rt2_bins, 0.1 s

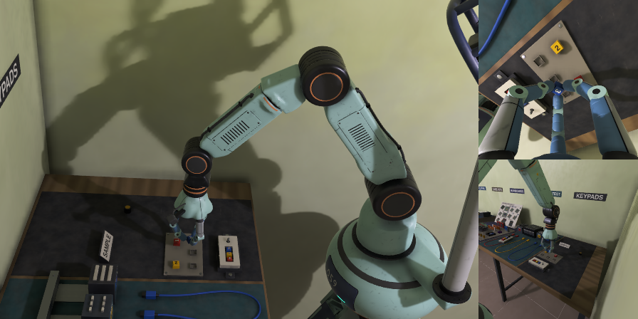R 426 -181 914, 1 0 -100, 9 -100 0, 18, tips 0 -16 146, 15 9 147, -15 8 147. Base. Camera 841 827 1883, -39 -74 -55, -91 40 11

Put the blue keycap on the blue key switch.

0 116 132 128 129 128 163 249 128 128 128 128 128 128 128 128 128 128 128 128
